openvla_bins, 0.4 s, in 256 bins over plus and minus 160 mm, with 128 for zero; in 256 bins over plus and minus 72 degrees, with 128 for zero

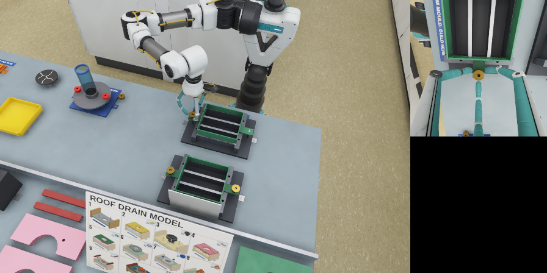R -52 -96 1191, -5 56 82, -69 58 -44, 37, tips 0 -25 199, 22 13 199, -22 12 199. Base. Camera 1861, 5 -56 -83

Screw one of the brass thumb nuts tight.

128 129 130 132 79 56 38 128 132 128 124 126 128 132 126 128 128 128 128
